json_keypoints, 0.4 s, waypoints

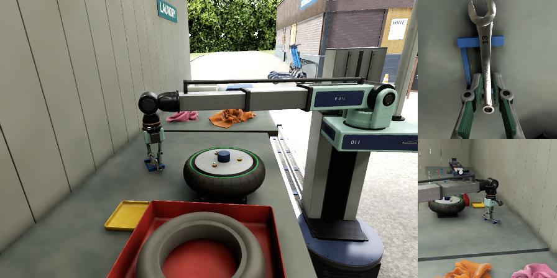R 335 -863 27, 0 0 -100, -53 85 0, 15. Base. Camera 1134 -547 429, -93 -13 -36, -12 99 -3
{"arm": {"points": [335.2, -862.8, 146.6, 343.8, -877.7, 26.5, 325.4, -847.9, 26.6]}, "base": [0.0, 0.0, 0.000]}

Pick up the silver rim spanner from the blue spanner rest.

{"arm": {"points": [334.4, -863.4, 154.5, 340.2, -871.3, 34.5, 329.1, -854.3, 34.6]}, "base": [-0.1, 0.0, 0.000]}
